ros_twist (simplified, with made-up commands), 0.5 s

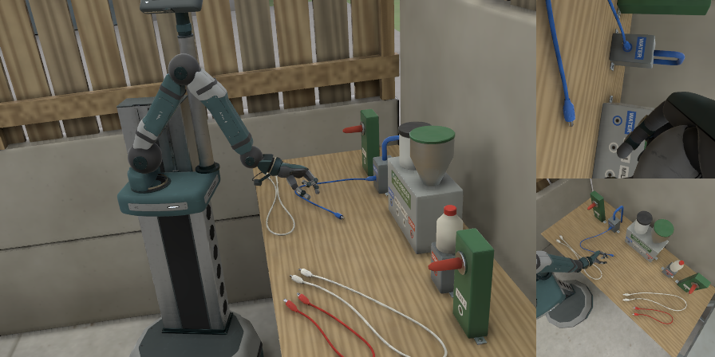R 47 556 946, 48 59 -65, -73 68 8, 13, tips 15 27 124, 16 67 125, 7 44 74. Base. Camera 1687 764 1780, -89 -19 -42, -16 98 -11

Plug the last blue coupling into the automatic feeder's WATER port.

twist: {linear: {x: -0.029, y: 0.025, z: -0.008}, angular: {x: -0.06, y: -0.01, z: 0.04}}
gripper: {position: 0.013}
thumb: {thumb_x: 0.000, thumb_y: 0.000, thumb_z: 0.000}
index: {index_x: 0.000, index_y: 0.000, index_z: 0.000}
middle: {middle_x: 0.000, middle_y: 0.000, middle_z: 0.000}
cmd_vel: {linear: {x: 0.000, y: 0.000}, angular: {z: 0.002}}
